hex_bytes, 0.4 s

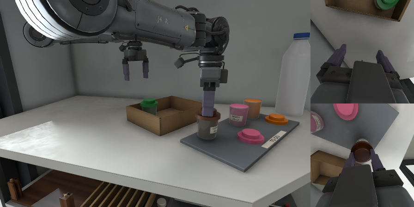R 148 160 507, 0 100 0, -25 0 -97, 47. L -90 103 856, 0 100 0, -78 0 -63, 94. Base. Camera 265, -1 27 96, 100 3 0

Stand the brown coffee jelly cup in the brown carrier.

6BD5FD5787FE8036A385F800800800800800800000800800800
